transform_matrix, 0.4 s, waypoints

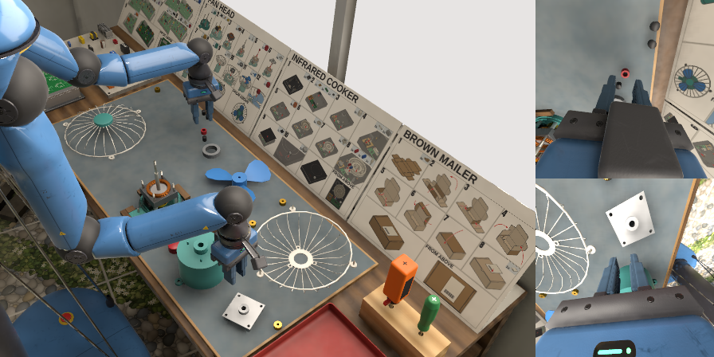R 369 -405 99, 0 0 -100, -99 -16 0, 21. L 642 131 75, -1 0 -100, 96 -26 -1, 32. Base. Camera -72 -1022 1131, 46 55 -70, 78 -62 3
right matrix: 0.162 -0.987 0.004 0.369 -0.987 -0.162 0.002 -0.405 -0.002 -0.005 -1.000 0.099; gripper: 0.021
left matrix: 0.263 0.965 -0.006 0.642 0.965 -0.263 0.000 0.131 -0.001 -0.006 -1.000 0.075; gripper: 0.032
base: 0.000 0.000 0.000

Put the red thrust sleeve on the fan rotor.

right matrix: 0.162 -0.987 0.004 0.369 -0.987 -0.162 0.003 -0.405 -0.002 -0.004 -1.000 0.098
left matrix: 0.263 0.965 0.001 0.642 0.965 -0.263 -0.003 0.130 -0.003 0.001 -1.000 0.032
